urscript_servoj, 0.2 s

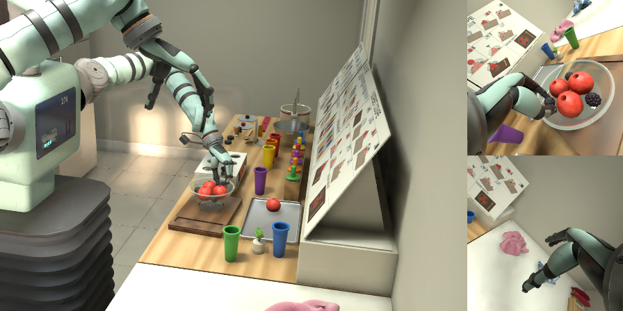R joints 112 85 -67 99 -120 107 -173, 481 -289 463, 0 0 -100, 100 0 0, 81, tips 13 -10 103, 18 89 104, 3 90 105. L joints 54 88 -74 118 76 -20 28, 442 270 74, 4 -20 -98, -85 51 -14, 7, tips 13 -25 104, 13 -54 105, 5 -36 57. Torso joints 284. Base. Camera 717 -1072 697, -17 92 -36, 98 19 3
servoj([1.9603, 1.4825, -1.1687, 1.7302, -2.0980, 1.8718, -3.0135]) # right
rq_move(0) # right
set_thumb([0.013, -0.010, 0.103]) # right
set_index([0.018, 0.089, 0.104]) # right
set_middle([0.003, 0.090, 0.105]) # right
servoj([0.9357, 1.5430, -1.2942, 2.0537, 1.3299, -0.3578, 0.4955]) # left
rq_move(233) # left
set_thumb([0.013, -0.025, 0.104]) # left
set_index([0.013, -0.054, 0.105]) # left
set_middle([0.005, -0.036, 0.057]) # left
set_torso([0.284])
set_base([0.000, 0.000, 0.0000])

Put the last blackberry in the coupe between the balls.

servoj([1.9606, 1.4833, -1.1685, 1.7313, -2.0979, 1.8721, -3.0133]) # right
servoj([0.9093, 1.5246, -1.2877, 2.0428, 1.2804, -0.3487, 0.5204]) # left
rq_move(255) # left
set_thumb([0.013, -0.031, 0.103]) # left
set_index([0.013, -0.048, 0.104]) # left
set_base([0.000, 0.000, -0.0001])
